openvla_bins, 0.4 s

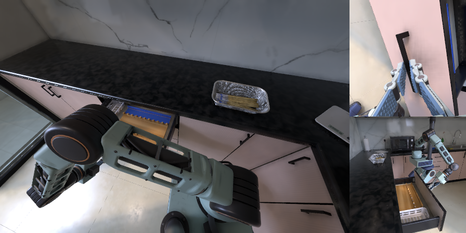R -351 200 646, 22 -14 97, 20 -96 -19, 11. Base. Camera 1349, 0 -58 -81

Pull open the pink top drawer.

109 182 90 126 125 125 0 128 128 128
